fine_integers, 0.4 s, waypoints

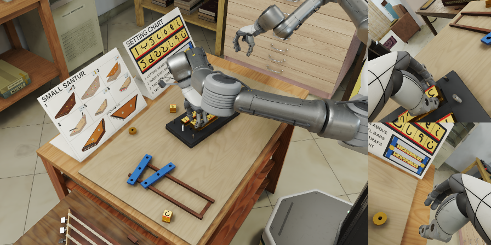R 623 -257 963, 0 0 -100, 96 -29 0, 40, tips 14 23 134, 26 79 135, 7 79 135, -11 43 71. L 619 203 901, -1 0 -100, 95 -31 -1, 20, tips 16 -32 134, 25 -69 135, 7 -68 135, -12 -47 60. Base. Camera 163 1063 1843, 36 -62 -70, -86 -50 0
62334,-25739,96261,25216,18670,-30,4044,1395,2255,13425,2566,7890,13526,728,7947,13518,-1073,4308,7116,61934,20305,90080,-25382,-18418,90,2042,1551,-3191,13392,2486,-6865,13527,653,-6842,13505,-1155,-4713,6000,0,0,0

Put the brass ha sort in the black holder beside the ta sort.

62334,-25738,96262,25263,18719,-32,4055,1377,2291,13402,2564,7924,13523,725,7884,13516,-1076,4331,7087,61873,20150,89055,-25375,-18430,90,586,1351,-5293,12692,2353,-5780,13202,583,-5780,13086,-1159,-4719,6002,-7,9,2
